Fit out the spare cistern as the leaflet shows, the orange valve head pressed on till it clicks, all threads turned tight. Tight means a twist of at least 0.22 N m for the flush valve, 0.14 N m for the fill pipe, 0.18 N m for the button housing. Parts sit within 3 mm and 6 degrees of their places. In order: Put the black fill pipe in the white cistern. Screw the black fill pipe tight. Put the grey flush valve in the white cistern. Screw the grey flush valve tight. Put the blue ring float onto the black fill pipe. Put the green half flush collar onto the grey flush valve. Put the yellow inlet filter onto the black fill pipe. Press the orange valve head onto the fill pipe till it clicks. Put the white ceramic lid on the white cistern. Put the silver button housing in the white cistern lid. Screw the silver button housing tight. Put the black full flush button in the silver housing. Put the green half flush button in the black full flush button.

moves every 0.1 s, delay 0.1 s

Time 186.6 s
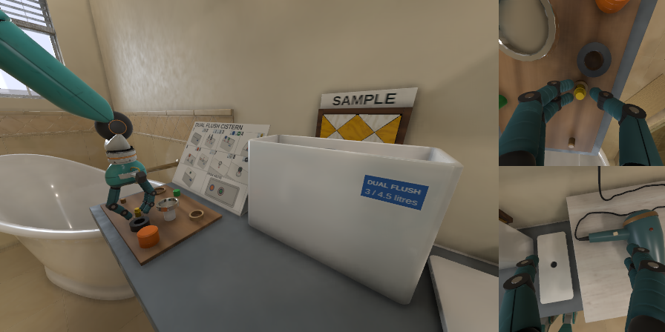C518 R605492243542581540569500428126t500425646i512574647m488574647e599439147 L417567350500600500445500416023t500521645i512480646m488480647e389452309 E546517

Lt500495500i500505500m500505500
Lt500495500i500505500m500505500
Lt500496500i500505500m500505500
Lt500493497i500505498m500505498
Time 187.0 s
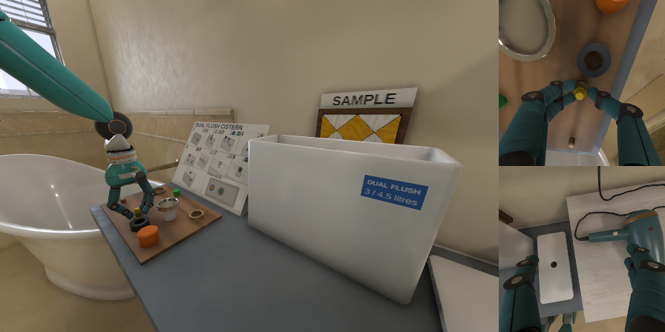C518 R605492243542581540569500428126t500425646i512574647m488574647e599439147 L417567350500600500445500416014t500516645i512485647m488485647e389452309 E546517

Lt500498500i500502500m500502500
Lt500497499i500503499m500503499
Lt500493497i500506498m500506498
Lt500489495i500509497m500509497
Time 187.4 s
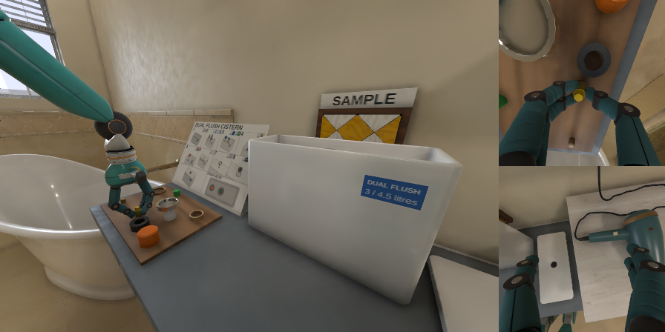C518 R605492243542581540569500428126t500425646i512574647m488574647e599439147 L417567350500600500445500416007t500512644i512488646m488488646e389452309 E546517

Lt500491497i500507498m500507498
Lt500494498i500505498m500505498
Lt500496499i500504499m500503499
Lt500498499i500503499m500501499
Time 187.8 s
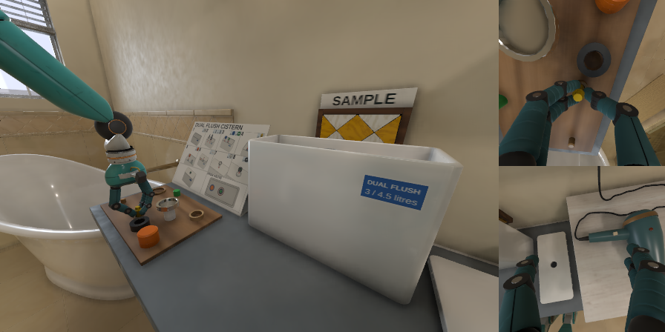C518 R605492243542581540569500428126t500425646i512574647m488574647e599439147 L417567350500600500445500416002t500510644i512490646m488491645e389452309 E546517

L500498500t500499500i500501500m500499500
L500488500500499500500t500501500i500501500
L502475500500498500500i500499500m500499501
L509461500500498500500t500501501
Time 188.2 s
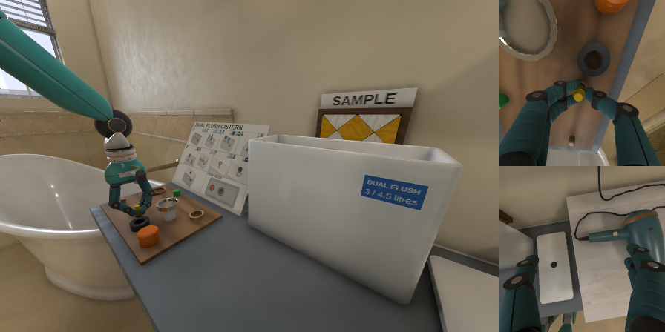C518 R605492243542581540569500428126t500425646i512574647m488574647e599439147 L417563350500600500446500416005t500511644i512489646m488490645e387451306 E546517

L519452500500497500500m500499501
L531452500499496500500i500501500e493499491
L540455500499496500500t500499500m500501500
L545456501499497500500
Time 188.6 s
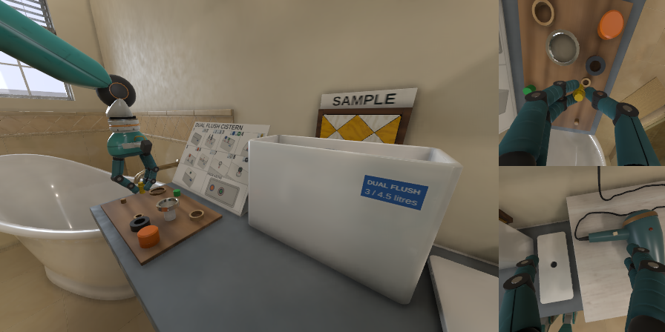C517 R605492243542581540569500428126t500425646i512574647m488574647e599439147 L427543351500600501451501413006t500512645i512488646m488489647e384450302 E546517

L545457501499497500500
L546457501500497500500
L546457501500497500500
L547459501499496500500
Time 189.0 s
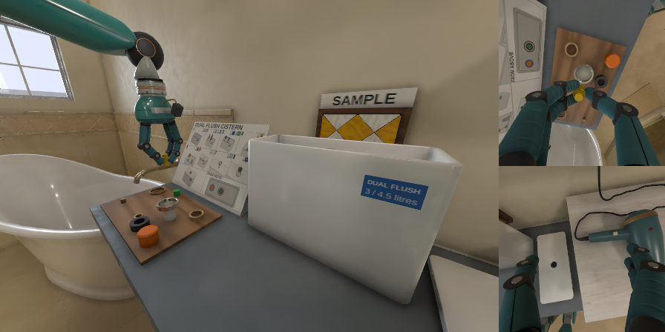C518 R605492243542581540569500428126t500425646i512574647m488574647e599439147 L447524352500600501455501411006t500512645i512489646m488489647e390449309 E546517

L549462501499496500500
L552466501500497500500m500499500
L555471501500497500500e543492524
L558478502500496500500
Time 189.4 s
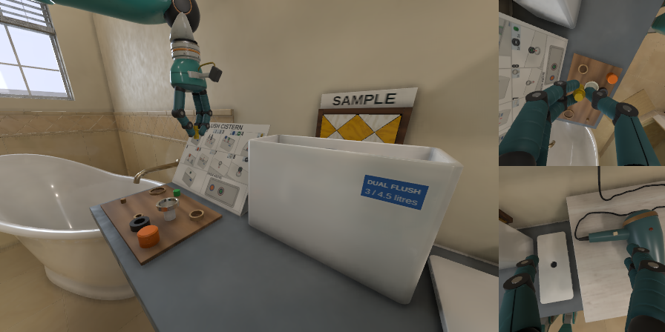C518 R605492243542581540569500428126t500425646i512574647m488574647e599439147 L470508353500600501460500408006t500512645i512489646m488489647e406447320 E546517

L560485502500496500500t500501500m500501500
L562494502500496500500
L561499502500496499500
L554511502500496499500t500499500
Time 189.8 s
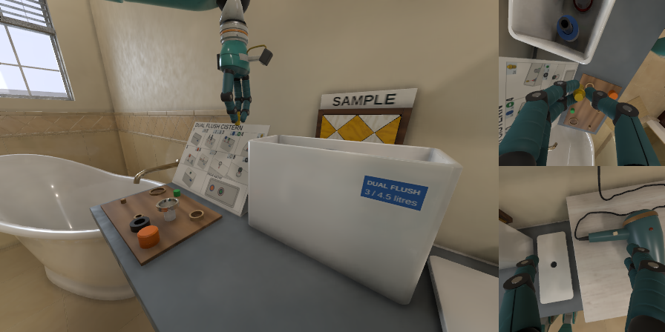C518 R605492243542582540569500428126t500425646i512574647m488574647e599439147 L497503354499600500466500406006t500512645i512489646m488489647e430445328 E546517

L543522501500497500500t500499500e540505506
L524525501501498500500
L509520501501498499500
L501513501
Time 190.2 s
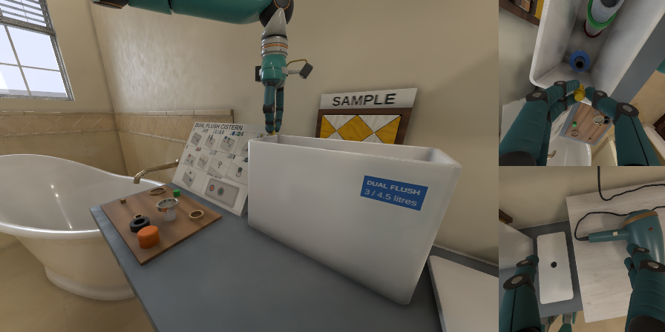C518 R605492243542581540569500428126t500425646i512574647m488574647e598439147 L512511355499600500470500405006t500512646i512489646m488489647e442448331 E546517

L500506500
hold
hold
hold
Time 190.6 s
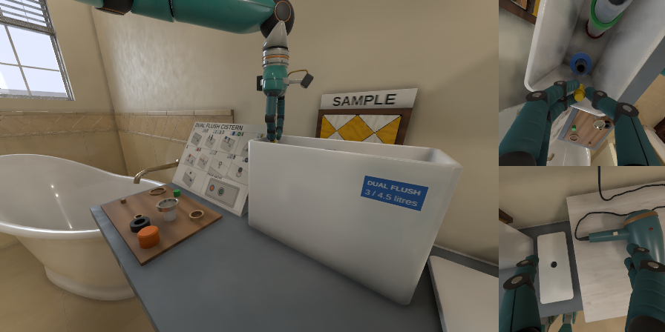C518 R605492243542581540569500428126t500425646i512574647m488574647e598439147 L512514355500600500471500404006t500512646i512489646m488489647e442449331 E546517

hold
hold
L507506498
L514513496
L514517496
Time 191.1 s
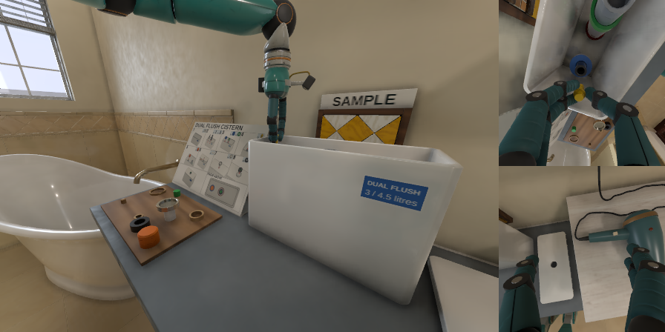C518 R605492243542581540569500428126t500425646i512574647m488574647e599439147 L515517354500600500470500404006t500512646i512489646m488489647e445450331 E546517

L510517498500501500500
L505515499
L501511500
L500510500
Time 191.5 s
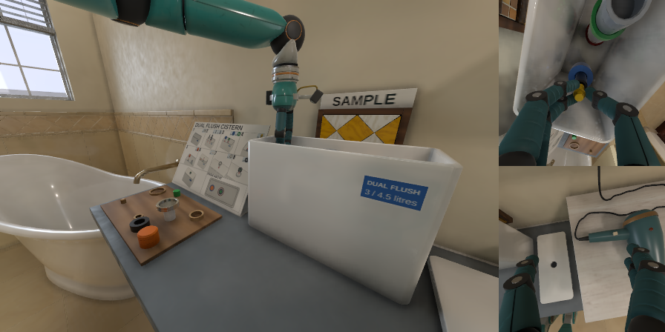C518 R605492243542581540569500428126t500425646i512574647m488574647e599439147 L518523353500600500470500405006t500512646i512489646m488489647e447453332 E546517

L500509500
L500506500
hold
Lm500499500
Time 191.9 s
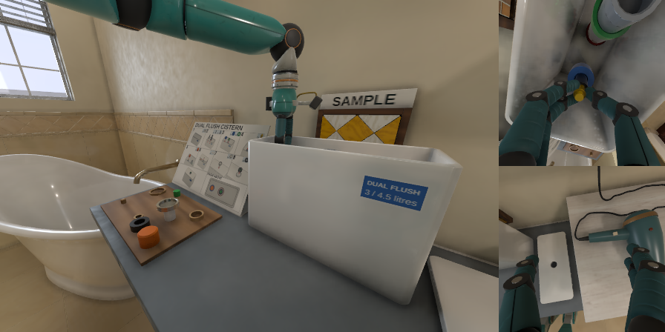C517 R605492243542581540569500428126t500425646i512574647m488574647e599439147 L518525353500600501470500405006t500512646i512489646m488490646e448454332 E546517

hold
hold
hold
hold
L500500500500500500500
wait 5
Lt500501500i500499500m500499500
Lt500503500i500497500m500497500
Lt500505500i500495500m500496500
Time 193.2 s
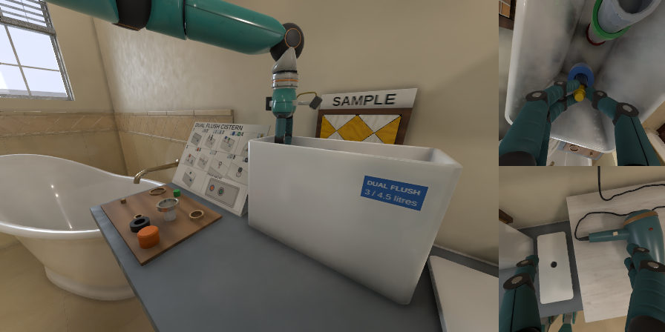C518 R605492243542581540569500428126t500425646i512574647m488574647e599439147 L518525353500600501470501405007t500513646i512489646m488489646e447454332 E546517

Lt500507500i500493500m500493500
Li500495500
hold
Lm500498501
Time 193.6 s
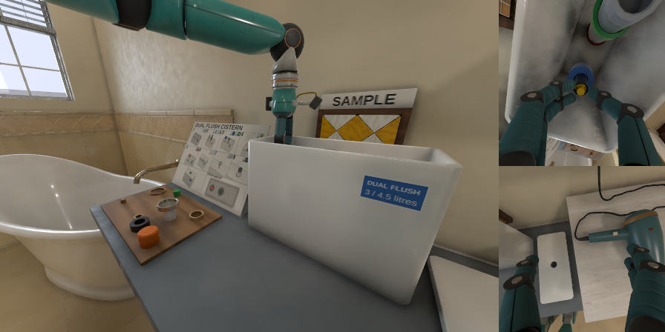C518 R605492243542581540569500428126t500425646i512574647m488574647e599439147 L518525353500600501470501405020t500519646i512482646m488483646e447454332 E546517

hold
L500496500500503501500
L500486500501511502500
L499473498501522504500
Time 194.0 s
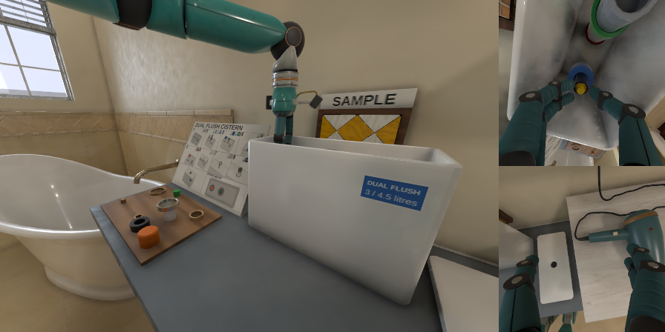C518 R605492243542581540569500428126t500425646i512574647m488574647e599439147 L518523353499600501462500407022t500520646i512482646m488481647e448453332 E546517

L494461496501534507500
L487457494500542509500t500507500i500493501m500493500
L477463491499545511500t500513500i500486501m500487500e492483495
L467475488498547512500t500512500i500487500e483486496
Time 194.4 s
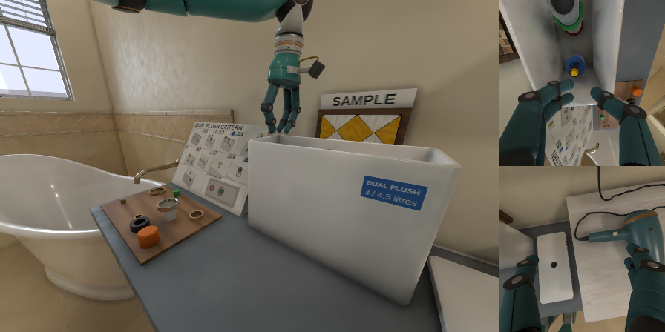C518 R605492243542581540569500428126t500425646i512574647m488574647e598439147 L512506351488599505417492444033t500526646i512476647m488476647e447447330 E546517

L459488485496547512500e473492497
L455500483494546513500e469498498
L454509483492545513500i500499500e469500497
L454519484491545514500
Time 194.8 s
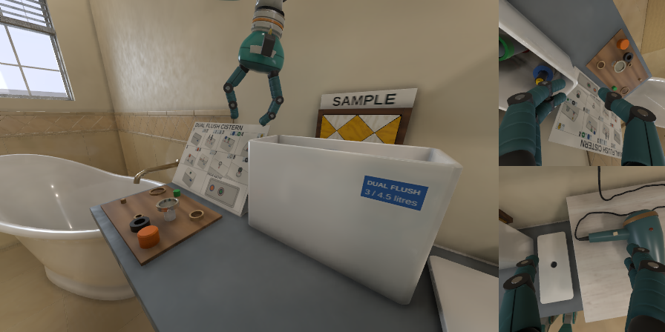C518 R605492243542582540569500428126t500425646i512574647m488574647e599439147 L493504344475596509404474512048t500533646i512468646m488468647e434444329 E546517

L455527484490545514500
L456536483488543515500
L458540484488540514500
L460543486487538513500
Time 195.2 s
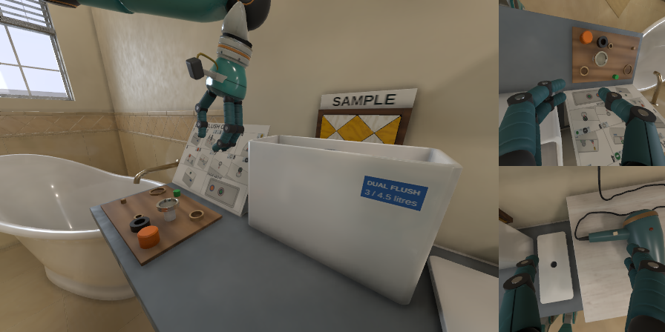C518 R605492243542581540569500428126t500425646i512574647m488574647e599439147 L473518336462592514440465572048t500533646i512468646m488468647e422449327 E546517

L462546486486538514500
L463547486484539516500
L463547487482539516500e497513502
L466547488482537515500
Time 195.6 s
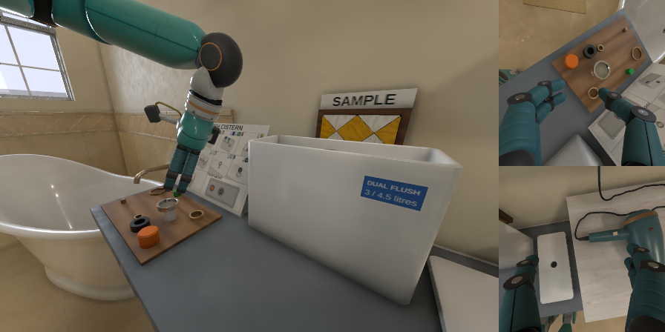C518 R605492243542581540569500428126t500425646i512574647m488574647e599439147 L456538330451586517499480598048t500533646i512468647m488468647e417455328 E546517

L472546490484531513500
L480542492488522510500
L489532496494511505500
L496520499
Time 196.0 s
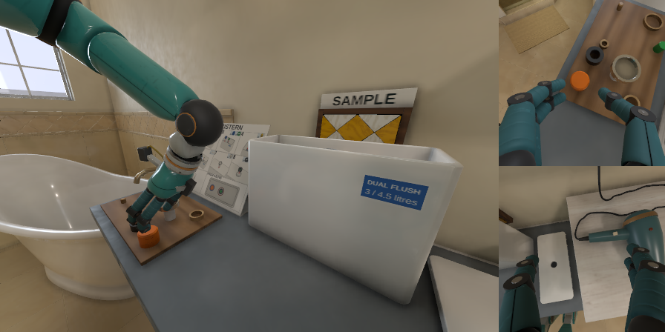C518 R605492243542581540569500428126t500425646i512574647m488574647e599439147 L446556326445581519534500594048t500533646i512468647m488468647e420463330 E546517

L500510500
hold
hold
L500500500
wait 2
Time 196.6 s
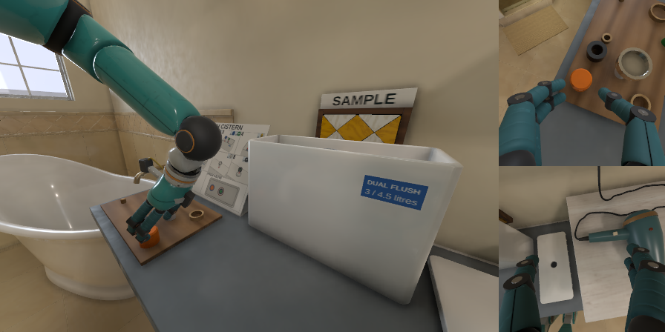C518 R605492243542581540569500428126t500425646i512574647m488574647e599439147 L446559326445582519534500594048t500533646i512468647m488468647e421465331 E546517

hold
L495506502
L490511503
L488513503
L490513503501500500500t500499500m500501500
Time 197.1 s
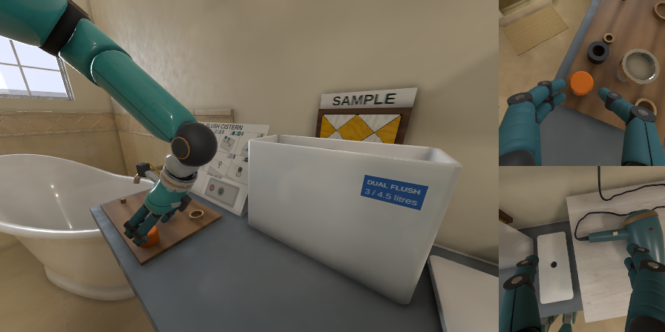C518 R605492243542581540569500428126t500425646i512574647m488574647e599439147 L443562327445581519533500594048t500533646i512468647m488468647e420466330 E546517

L491513503t500495499i500503500m500504499
L493512503t500499500i500501500m500501500
L495507502i500501500
Lt500501500m500499500
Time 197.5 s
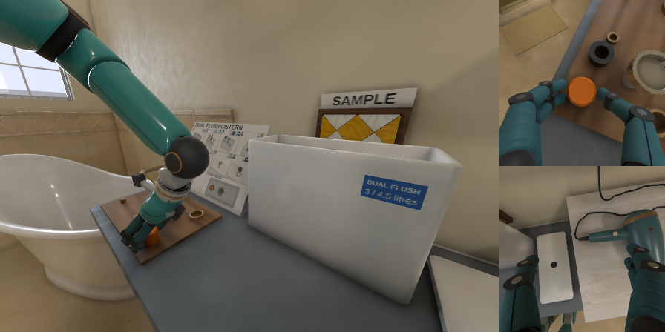C518 R605492243542581540569500428126t500425646i512574647m488574647e599439147 L439567328445581520533500594045t500531645i512469647m488470647e419468330 E546517

hold
Lt500496500i500504500m500505500
Lt500495500i500505500
Lt500495500i500505500m500505500
Lt500498500i500505500m500502500
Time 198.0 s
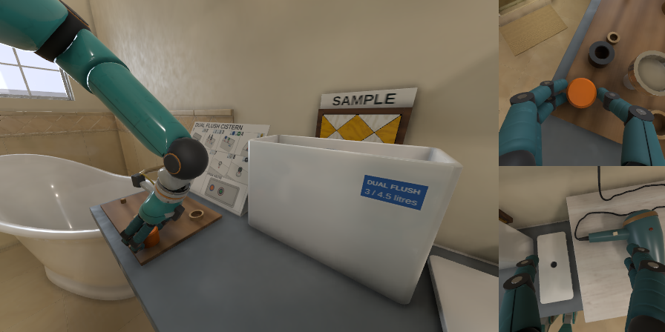C518 R605492243542581540569500428126t500425646i512574647m488574647e599439147 L439567328445581520533500594039t500529645i512473646m488473647e419468330 E546517

Lt500501500i500505500m500500499
Lt500494499i500504499m500505499
Lt500481494i500511496m500514496
Lt500475491i500516495m500518495
hold
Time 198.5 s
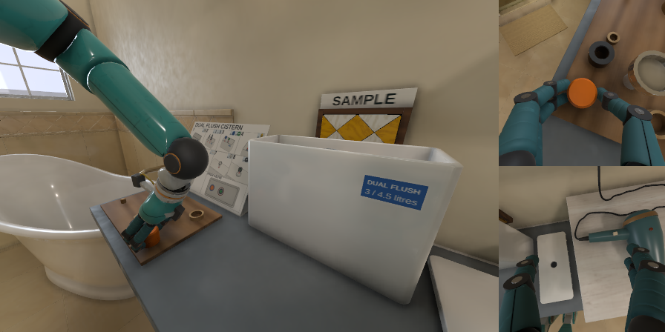C518 R605492243542581540569500428126t500425646i512574647m488574647e599439147 L439567328445581520533499594034t500526645i512476646m488474646e419468330 E546517

Li500516495m500519495
Lm500519494
hold
hold
L500487500500501500500
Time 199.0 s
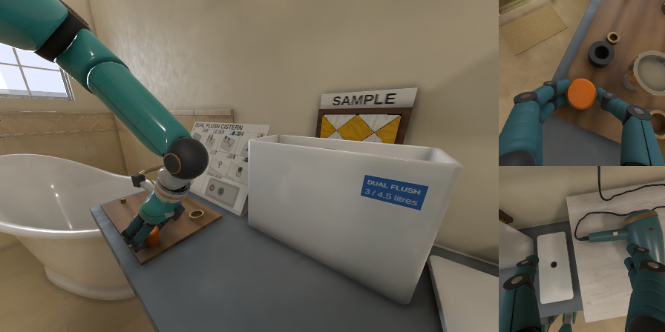C518 R605492243542581540569500428126t500425646i512574647m488574647e599439147 L439567328445581520533500594034t500526645i512476646m488474646e419468330 E546517

L502472500500502500500
L510459501500503500500
L521451503500504500500
L533450506499505500500t500477491i500518494m500520493e510479500
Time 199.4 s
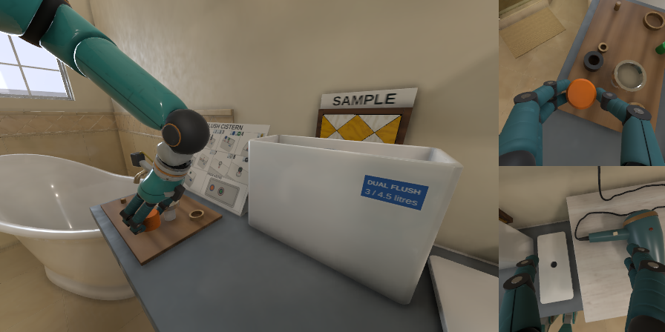C518 R605492243542581540569500428126t500425646i512574647m488574647e599439147 L444550329447582523538499593034t500526645i512476646m488474646e415460328 E546517

L542452507499505500500t500474489i500520493m500523492
L546454508500505500500t500471487i500522492m500525491
L546454508500505500500t500470487i500523492m500526491
L545455508500505500500
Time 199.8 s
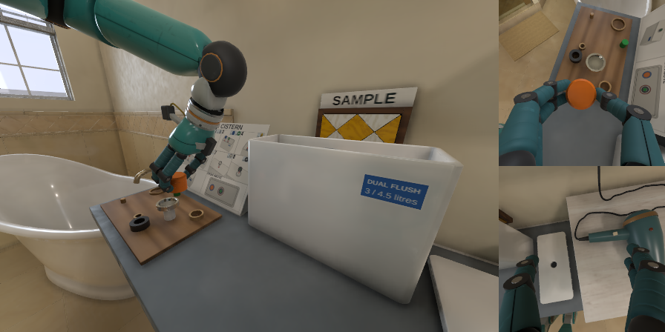C518 R605492243542581540569500428126t500425646i512574647m488574647e599439147 L464529333449582526545500589033t500525645i512476646m488474646e425453330 E546517

L545455508500506501500t500473489i500521493m500524492e535482501
L548458509500506501500t500474489i500520493m500523492e540473497
L551461509501505500500t500479492i500516495m500519494e545464491
L555471510501505500500e549471490
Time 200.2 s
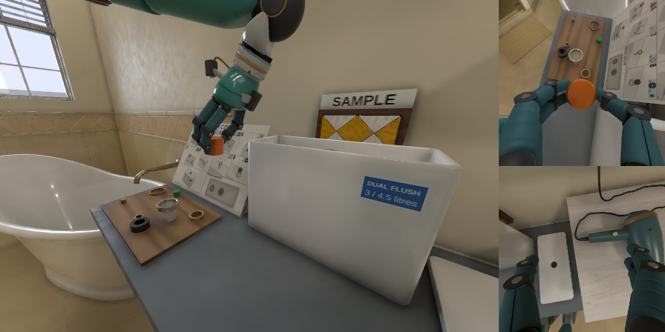C518 R605492243542581540569500428126t500425646i512574647m488574647e599439147 L485512337451582530552500585033t500525645i512476646m488474646e443442328 E546517

L559478511501506500500e553480488
L562488512501506500500t500477492i500517495m500521494e556490487
L563494512501505499500e557500486
L559502511501505500500t500474490i500520493m500523492
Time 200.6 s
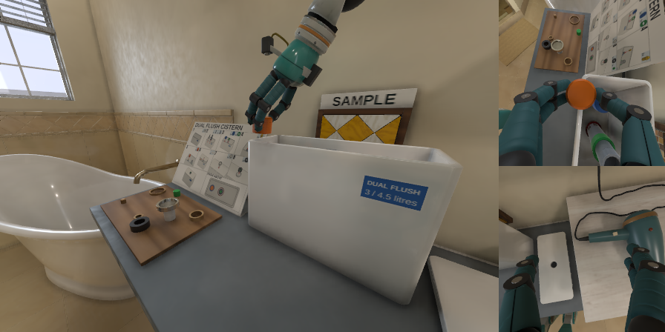C518 R605492243542582540569500428126t500425646i512574647m488574647e599439147 L512505343453581534559500581033t500525645i512476646m488474647e467437323 E546517

L553505510501506500500t500471488i500522492m500525491
L534513507501505500500t500470487i500523492m500526490
L515518504
L504514502500502499500t500473489i500521493m500525491
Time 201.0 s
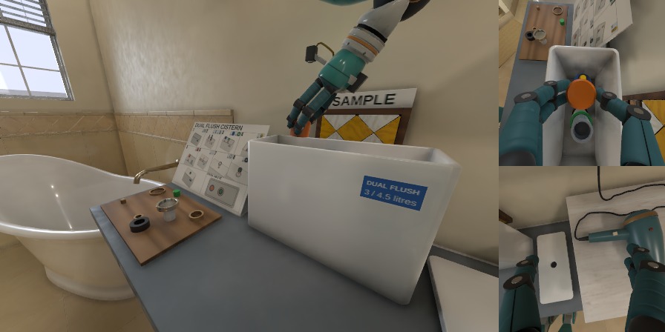C518 R605492243542582540569500428126t500425646i512574647m488574647e598439147 L528510346455581537563500577033t500525645i512476646m488474646e482443319 E546517

L501506501t500478492i500516495m500520493
Lt500479492
hold
hold
hold
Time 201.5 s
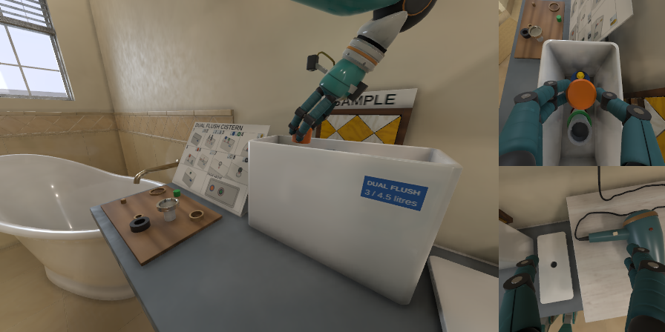C518 R605492243542581540569500428126t500425646i512574647m488574647e598439147 L528512346456581538564499577033t500526645i512476646m488474646e482444320 E546517

hold
L492504506499500499500
L485508512498499499500
L481510516497499499500e482501509
L480511516497500498500e481500509
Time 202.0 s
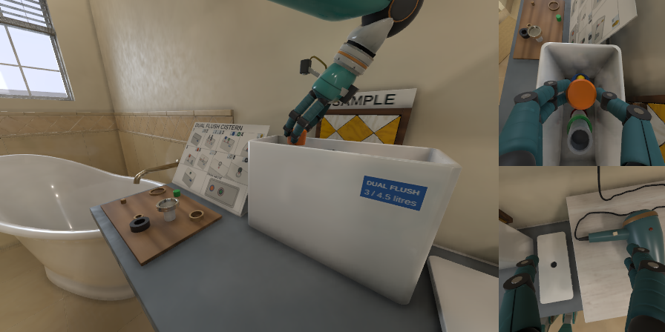C518 R605492243542581540569500428126t500425646i512574647m488574647e599439147 L524514350456583536564500577033t500526645i512476646m488474646e477445323 E546517

L485512511
L492513506499500499500
L497512503
L500511501
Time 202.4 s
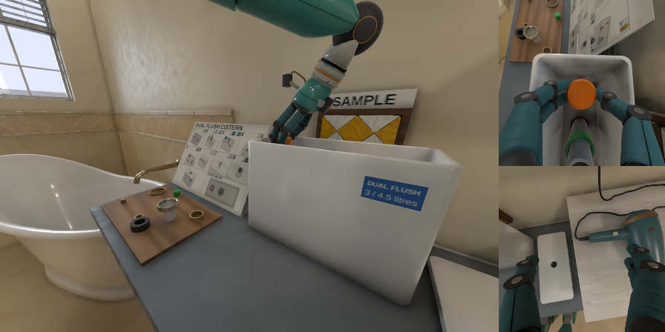C518 R605492243542581540569500428126t500425646i512574647m488574647e599439147 L519519354458584534564501577033t500526645i512476646m488474646e472447325 E546517

L501511500
L500509500
L500505500
L500502500
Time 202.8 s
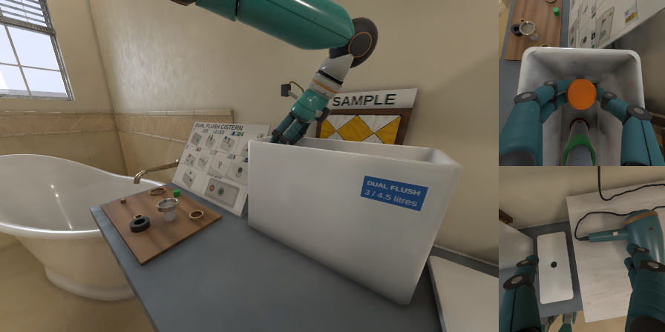C518 R605492243542581540569500428126t500425646i512574647m488574647e598439147 L518524354458584534564501577033t500526645i512476646m488474646e473449325 E546517

hold
hold
L500505500
L500510500
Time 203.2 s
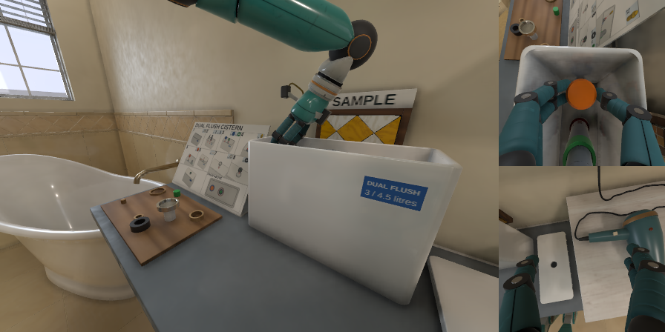C518 R605492243542581540569500428126t500425646i512574647m488574647e598439147 L519524354458584534564501577033t500526645i512476646m488474646e473449326 E546517

L500513500t500476491i500518494m500522492
L500513501t500473489i500520493m500524491
L500512501t500470487i500522492m500526490
Lt500469486i500523492m500525492
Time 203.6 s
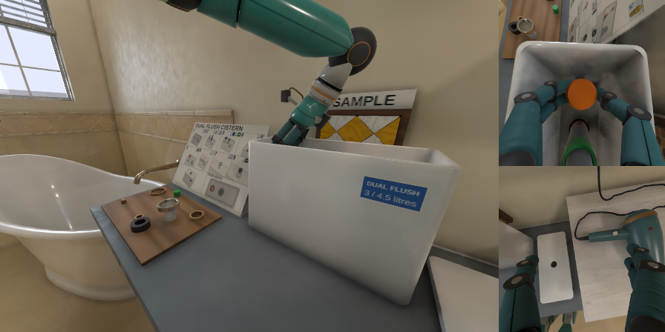C517 R605493243542581540569500428126t500425646i512574647m488574647e599439147 L519527354458584534564501577033t500526645i512477646m488475646e474451326 E546517

L500507500499500500500
hold
hold
L500503500
